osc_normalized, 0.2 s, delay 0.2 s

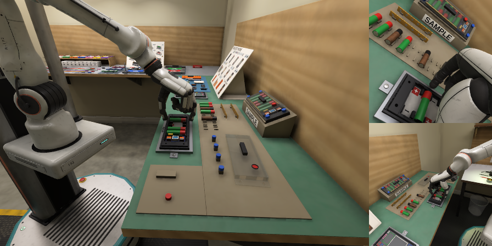R 506 206 861, 0 0 -100, 94 34 0, 53, tips 21 16 177, 21 119 178, 9 62 101, -14 57 89, -30 56 81. Base. Camera 749 -343 1143, -32 83 -46, 93 37 1

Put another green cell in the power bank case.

[0.064, 0.116, 0.051, 0.000, 0.000, 0.000, 0.23, 0.000, 0.000, 0.000, -0.001, -0.006, 0.000, 0.000, 0.000, 0.000, 0.000, 0.000, 0.008, 0.000, 0.000, 0.000, 0.000, 0.000, 0.000]
